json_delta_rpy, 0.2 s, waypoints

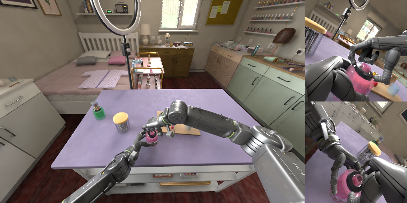R 459 2 71, -1 0 -100, 34 94 0, 30, tips 13 11 91, 13 69 91, 5 38 53, -9 36 47, -18 35 43. L 460 1 47, 34 -91 -23, -94 -33 -10, 56, tips 13 -5 104, 17 -74 105, 4 -74 105, -11 -74 102, -23 -71 92. Base. Camera 160 3 520, 78 0 -62, 0 -100 0

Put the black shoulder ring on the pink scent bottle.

{"right": {"position": {"x": 2.6, "y": -1.7, "z": 9.6}, "rotation": {"roll": 1.4, "pitch": 1.1, "yaw": -4.5}, "grip": 0.39, "thumb": {"thumb_x": -0.3, "thumb_y": -0.6, "thumb_z": 0.0}, "index": {"index_x": -0.6, "index_y": 0.7, "index_z": 0.1}, "middle": {"middle_x": 0.0, "middle_y": 0.0, "middle_z": 1.0}, "ring": {"ring_x": 0.0, "ring_y": 0.0, "ring_z": 1.0}, "little": {"little_x": 0.3, "little_y": 0.0, "little_z": 0.0}}, "left": {"position": {"x": -0.2, "y": 0.1, "z": 0.4}, "rotation": {"roll": -0.1, "pitch": -0.1, "yaw": 0.0}, "grip": 0.52, "thumb": {"thumb_x": 0.9, "thumb_y": -35.5, "thumb_z": -7.1}, "index": {"index_x": -0.1, "index_y": 18.6, "index_z": -1.2}, "middle": {"middle_x": 0.4, "middle_y": 8.6, "middle_z": -1.2}, "ring": {"ring_x": 0.3, "ring_y": 4.9, "ring_z": 0.0}, "little": {"little_x": -0.1, "little_y": 2.9, "little_z": 0.9}}, "base": {"forward": 0.5, "left": 0.1, "turn_left": 0.0}}
